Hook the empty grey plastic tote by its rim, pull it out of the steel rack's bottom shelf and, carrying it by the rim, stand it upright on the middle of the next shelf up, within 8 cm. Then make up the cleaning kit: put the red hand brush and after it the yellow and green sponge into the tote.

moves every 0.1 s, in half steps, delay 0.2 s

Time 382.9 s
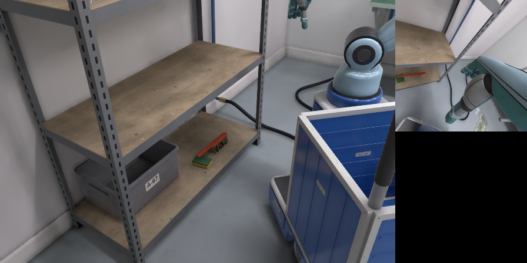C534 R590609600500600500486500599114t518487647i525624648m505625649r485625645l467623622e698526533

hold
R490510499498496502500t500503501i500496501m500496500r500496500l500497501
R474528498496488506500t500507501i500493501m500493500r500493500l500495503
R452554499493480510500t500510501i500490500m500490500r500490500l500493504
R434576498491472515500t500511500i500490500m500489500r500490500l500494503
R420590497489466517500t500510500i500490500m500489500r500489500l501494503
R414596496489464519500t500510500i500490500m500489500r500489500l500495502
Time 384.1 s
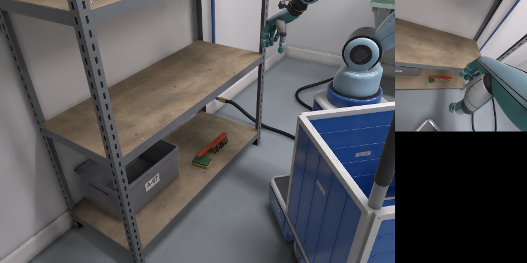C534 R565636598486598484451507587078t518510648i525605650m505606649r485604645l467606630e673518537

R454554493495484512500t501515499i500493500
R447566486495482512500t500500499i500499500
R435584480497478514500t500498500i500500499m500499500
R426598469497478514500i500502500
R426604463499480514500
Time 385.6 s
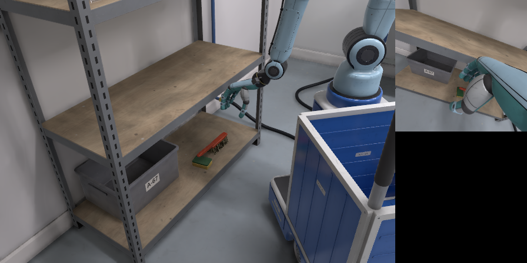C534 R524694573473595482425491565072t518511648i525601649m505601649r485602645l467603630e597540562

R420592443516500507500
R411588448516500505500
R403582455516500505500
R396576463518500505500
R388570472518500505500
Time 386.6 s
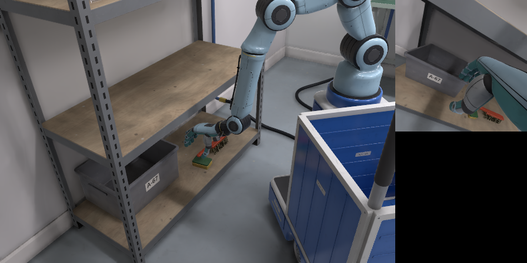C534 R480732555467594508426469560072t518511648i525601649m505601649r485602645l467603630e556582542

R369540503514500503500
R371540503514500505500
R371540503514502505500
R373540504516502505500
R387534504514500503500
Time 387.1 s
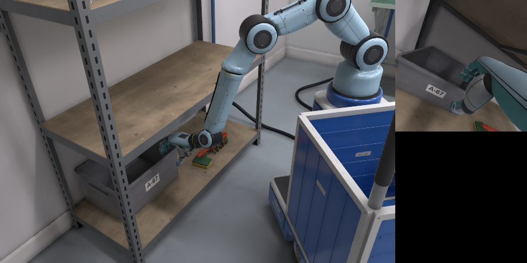C534 R454740556466592517427462557072t518511648i525601649m505601649r485602645l467603630e542600539

R408528502512500503500
R438516502
hold
hold
hold
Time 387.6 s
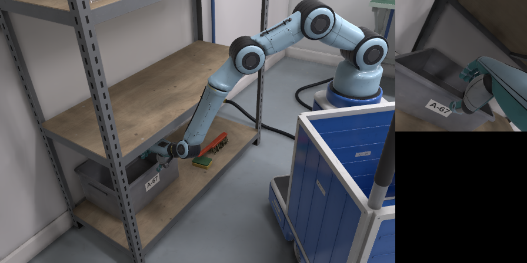C534 R431748558464590527428455553072t518511648i525601649m505601649r485602645l467603630e533618538

hold
hold
R496520500498500498500m500499500l500498500
R492542501496500494500t500504500i500497500m500496500r500496500l500495500
R492564503493500491500t500507500i500493500m500492500r500492500l500492500
R490572505493498489500t500510500i500490500m500490500r500490500l500490500
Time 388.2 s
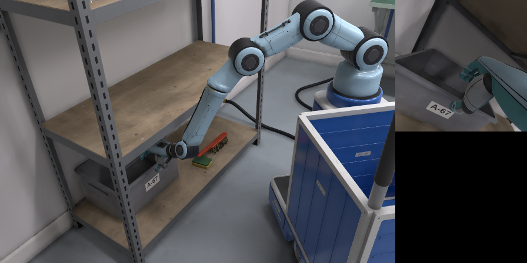C534 R430750558465590526428456554072t518511648i525601649m505600649r485602645l467602630e533619538

R492580505493498489500t500511500i500489500m500489500r500489500l500490500
R489578507493500489500t500510500i500489500m500489500r500489500l500490500
R489572507493500491500t500510500i500494500m500495500r500494500l500494500
R489564507493500491500t500503500i500494500m500495500r500495500l500496500
R489552507493500491500t500504500i500496500m500497500r500496500l500498500
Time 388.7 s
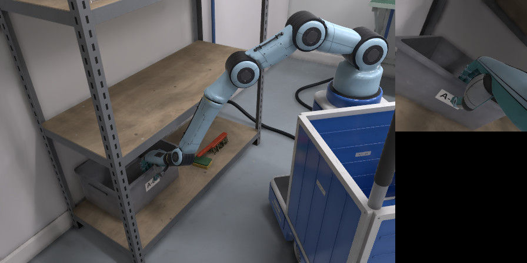C534 R428767559472594521424465556042t518525648i525585650m505585649r485586645l467587630e530632541

R491540507493500491500t500503499i500496499r500497500
R494524504t501514497i500492498m500496499
Rt500501500i500499500m500499500
Ri500502501
Ri500504501
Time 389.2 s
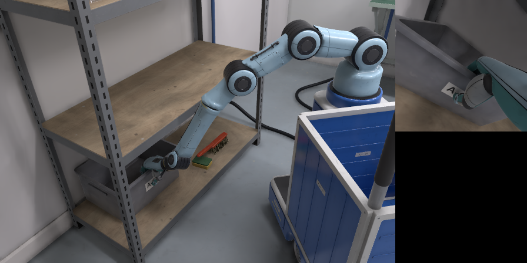C534 R426777560478596516423473557025t519536647i525577648m505580649r485582645l467584630e528641543

Rm500501500
Rt500502500i500497500m500498500r500498500l500498500
Rt500505500i500495500m500495500r500495500l500495500
Rt500505500i500495500r500495500l500495500
Rt500505500i500494500m500495500r500495500l500495500
Rt500504500i500494500m500495500r500495500l500495500
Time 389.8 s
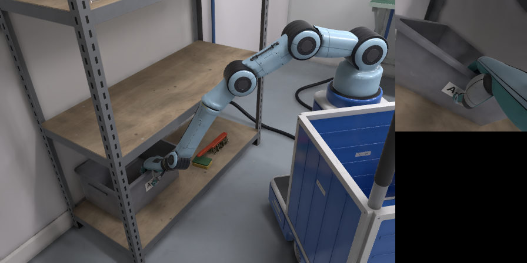C534 R426777560478596516423472557029t518532648i525579649m505579649r485580645l467583630e528642543

Rt500504500i500494500m500495500r500495500l500495500
Rt500504500i500494500m500495500r500495500l500495500
Rt499505500i500494500m500495500r500495500l500495500
Rt499500500i500494500m500495500r500495500l501495500
Ri500494500m500495500r500495500l501495500
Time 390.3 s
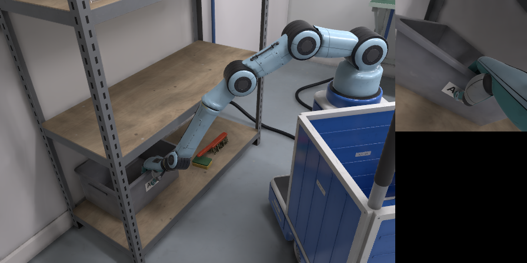C534 R426777560478596516423472557013t518539648i525569650m505570649r485571645l467574630e528642543

Rm500495500r500495500l500495500
Rt500506499i500497499m500499500r500495500l500495500
R502498500t502519494i499491496m500497498
R515486491498500498500t504533487i499484493m500493496r500494500l500494500
R527470480496500496500t505541480i498480490m501490495l501498499
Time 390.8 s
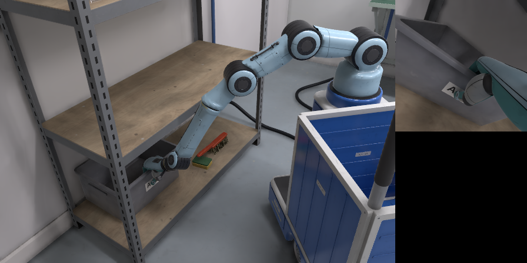C534 R426777560478596516423472557005t518539648i525562650m505563649r485564645l467567630e528642543

R544450465496500494500i498479490r501493497l501496499
R553432455494500494500t504540480i496478489r501492496l501496499
R565422450495500492500m500492496l500498499
R569418451495500492500r501495498l501498499
R568416448495498492500m500494497
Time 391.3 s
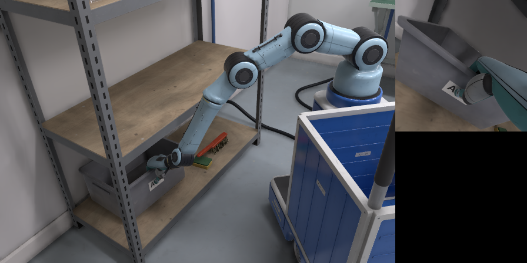C534 R434771554482597513421477557000t519545647i525560649m506560647r485559645l467562630e529630540

R564414448496498494500e532402470
R561412450498498496500e534406468
R564414448500498496500
R565416450500498496500
R564418448500498496500
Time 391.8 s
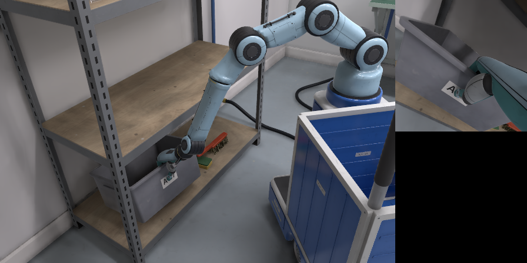C534 R449758544491599505419490558000t519543648i525559649m506559647r485558645l468562629e534606536

R564420448500498496500
R561422452502498496500
R553430457502498498500
R540442467504500500500
R521460479
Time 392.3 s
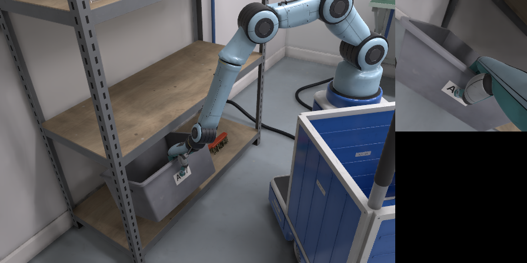C534 R466741531500600499418501557000t519543648i526559649m506559647r485558645l468562629e541586530

hold
hold
hold
R498488500509500511500
R498490500
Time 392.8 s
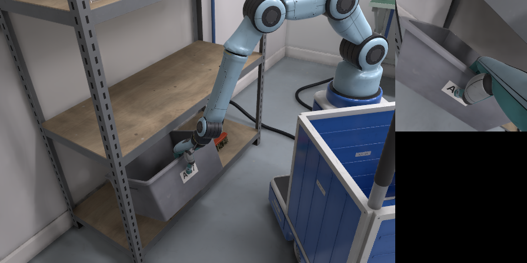C534 R472734527503600497418504557000t519543648i526559649m506559647r485558645l468562629e544578528

R498490500511500513500
hold
hold
R498490500509500509500
R500490500
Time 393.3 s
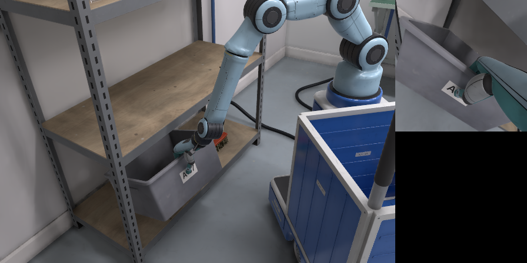C534 R472734527501600498418502556000t519543648i526559649m506559647r485558645l468562629e545579527

R500490500509500509500t502541479m500495497r501495498l502499500
hold
hold
R522480505
R547470511506500506500
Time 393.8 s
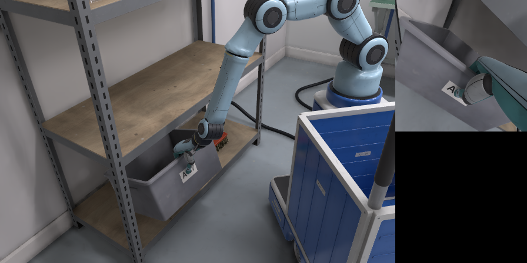C534 R472734527501600500417501556000t519543648i526559649m505559647r485558645l469562630e545579527

R579454517504500502500
R601446519502500500500
R613438514502500500500
R620434506504500500500
R621430496504498500500e578422503
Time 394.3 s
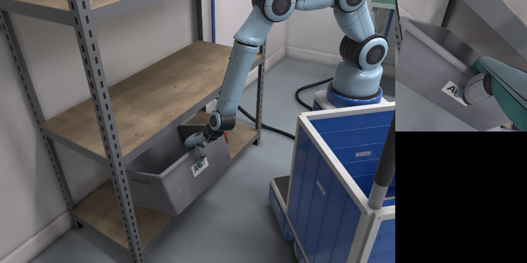C534 R486728530503600497417504556000t519544648i526559649m505559648r485558645l469562630e551571529

R619426488506498500500e582422499
R618426480e587424494
R614424472506500502500e587426490
R615426466e589428486
R613424461t502541480m500496497r501494497l500499499e589428484
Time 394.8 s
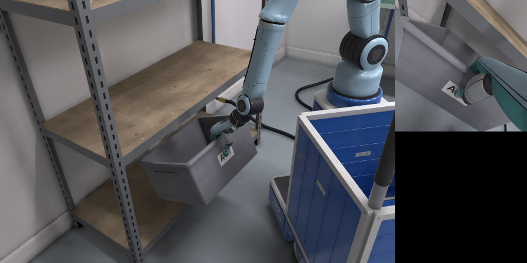C534 R513713528507600495417508555000t519544648i526559649m505559648r485558645l469562630e568553530

R611422459e591428486
R609416461508498505500e595426490
R602408467e598422501
R592398472508498507500e599416513
R577384481509498509500e602412527
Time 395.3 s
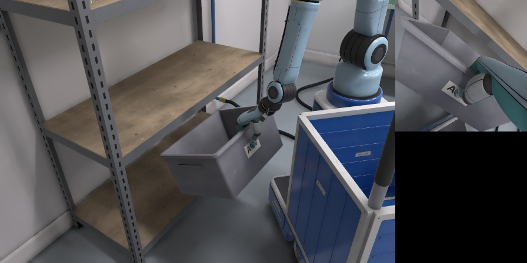C534 R538697519507600494417509555000t519543648i526559649m505559647r485558645l468562629e589536526

R563374490509498509500e605412541
R544366501511498509500e606416559
R527360510511496511500
R509358519513496513500
R492360526513496513500
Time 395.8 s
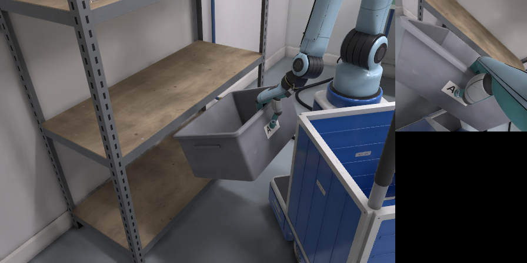C534 R552672517505600496416507554000t519543648i526559649m505559647r485558645l468562629e612517533

R480362533513498513500e603466581
R473364538513498513500e601478577
R467368546513498515500e594486566
R460374553513498515500e583490552
R450384563t501541480m500496499r501493496l500499500e568494535
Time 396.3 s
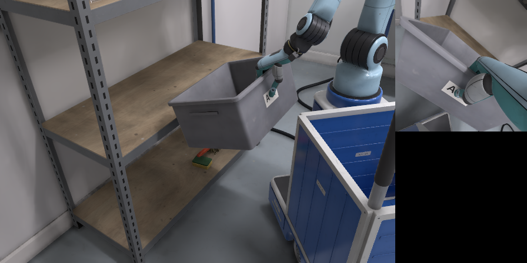C534 R550643524500600499415500552000t519543648i526559649m505559647r485558645l468562629e636506552

R441396572511500513500e553496520
R432412584511500513500e532498502
R424430591e509498491
R419452599511502511500e483500481
R417472603511502511500e461500479
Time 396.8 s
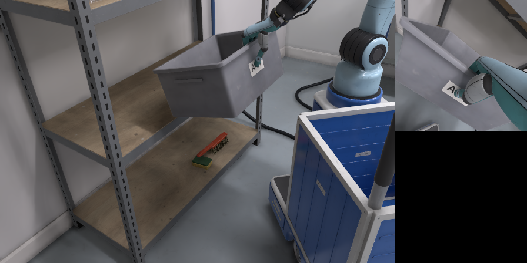C534 R539623537497600501414497551000t518543648i525559649m505559648r484557645l468562629e650503559

R417490603511502515500e443502482
R419506601513500517500e431504487
R421522595515500519500e424512495
R428534591515498521500e422522501
R432544586516498523500e425534507
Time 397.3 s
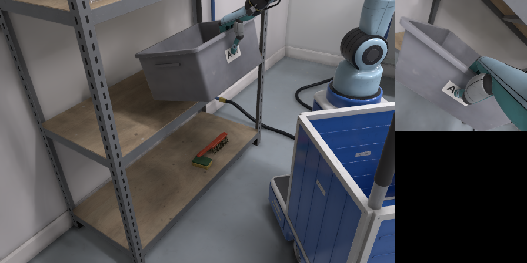C534 R518620562493600504415492552000t518543648i525559649m505559648r484557645l468562629e640502555

R438550582516498525500e433548512
R441556578518498525500e443568514
R443560574518496525500e455584515
R448560565516498525500e463590516
R452558553514498523500e469590514
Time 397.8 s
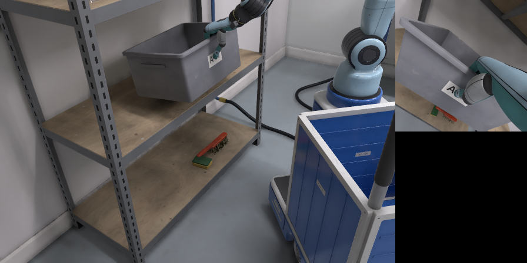C534 R503633582484598510415481549000t518543648i525559648m505559648r484557645l468562629e621508556

R461554538e473580512
R468546528e475570508
R475540518e480558507
R479530513509500513500e484548505
R488520505e492536503
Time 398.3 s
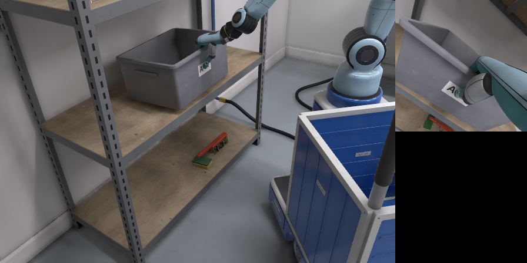C534 R493648592477596513416474547000t518543648i525559649m505559648r484557645l468562629e610523560

R494508502e498522502
R498500500e504512500
R500498500502500504500t501540480m501496497r503492496l499499500e504506500
R500496500502500502500e504504500
R500494500500500500500e504504500
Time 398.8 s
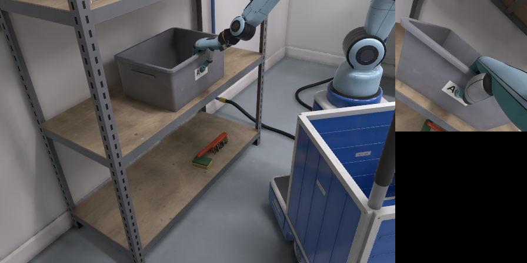C534 R490652594474595515417470547000t518544648i526559649m505559648r484557645l468562629e608529561

Rr501494497l500498500e504504500
Re504502500
Re504502500
Rl501497499e504502500
Re504502500
R500500500498502498500t500531487i498483492m500497498r501495497l501498499e502502500
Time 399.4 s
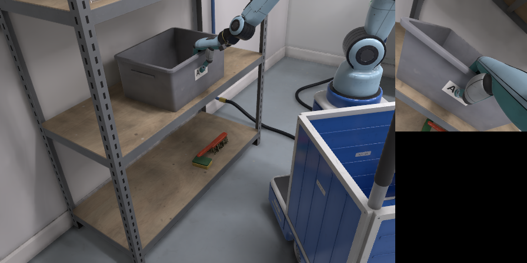C534 R490652594475596515416471546000t518544648i526559649m506559648r486558645l467560630e608529561

Rt499511497i499494498m500499500r500498499l501500500
Rt500499500i502500500m500501500r500501500l500501500
Ri503501500
R502500498500500500500t501500500i501501500m500501500r500501500l500501500
Rt500500499m500501500r500501500l500502500
Rt500498500i501503500m500503500r500503500l500504500
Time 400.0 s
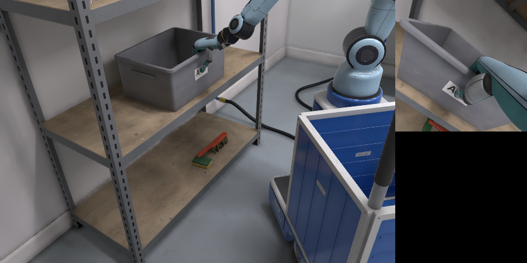C534 R490652594476596514416472547002t518542648i525561649m505561648r485559645l467561630e608529561

Rt500495499i501512501m500508500r500508500l500507500
Rt500492500i500514499m500512501r500516501l500511500
Rt500491500i500513500m500514501r500512500l500513500
Rt500491501i499510500m499513501r500512499l500515500
Rt500490500i500510500m499512500r500510499l500514500
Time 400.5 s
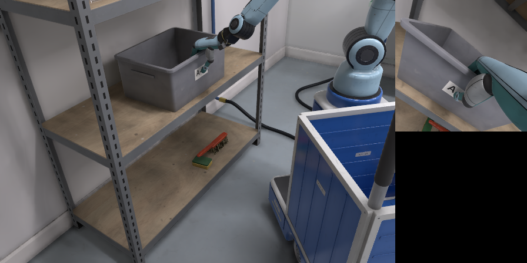C534 R490652594476596514416472547019t518535648i526573649m505571649r485571645l467571630e608529561

Rt500490500i500511500m500511500r500512500l500514500
Rt500492500m500509500r500511500l501510500
Rt500496500
Rt500499500m500502500
hold
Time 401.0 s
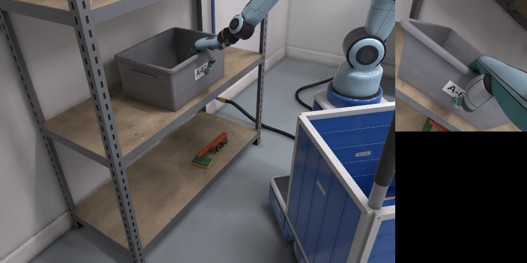C534 R490652594476596514416472547049t518522648i526588649m505589649r485588645l467592630e608529561

hold
R502496500
R504474498
R506448494502502502500
R511412493
R515390489502504502500
R525378482502504504500
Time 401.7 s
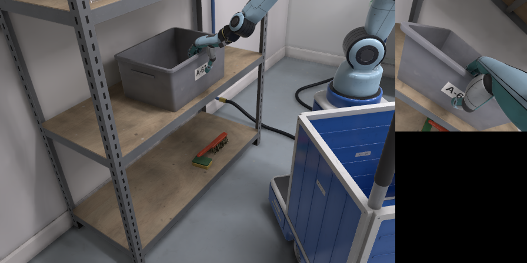C534 R491650594476596514416472547050t518521648i526589649m505590649r485590644l467592630e610527560

R540384473502504504500
R567414456502502504500
R586448444504502504500
R588476442
R573490451502500502500
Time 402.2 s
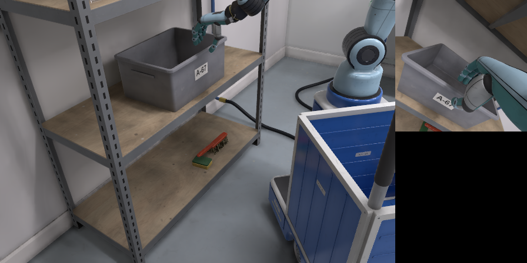C534 R498624589472595516419468549050t518521648i526589649m505590649r485590644l467592630e626513557

R544498471
R521500487
R504500496
hold
hold
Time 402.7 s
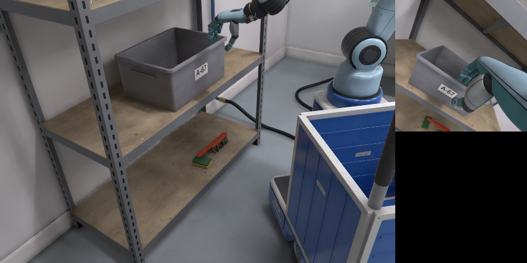C534 R512621580470594518420465549050t518521648i526589649m505590649r485590644l467592630e641511555

R508524503t500497500i499504500m500503500r500503500l500503500
R514552505498502498500t500494500i499507500m500507500r500507500l500506500e488522501
R524588508t500491500i500510500m500510500r500510500l500509500e478536501
R530608508498504496500t500492500l500505500e470544502
R534624508498504496500l500503500
